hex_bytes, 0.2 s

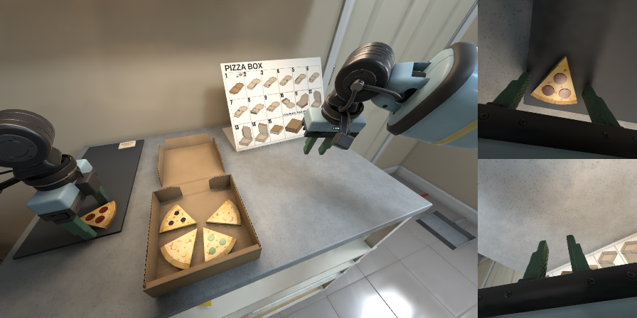R 204 257 359, 0 95 31, -100 -1 4, 30. L -330 339 213, 0 100 0, -29 0 96, 83. Base. Head 3 39. Camera 361, 0 63 78, 100 0 0

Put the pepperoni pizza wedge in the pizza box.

800800800800800800BA280A80A80B8008008003EC800800800800800
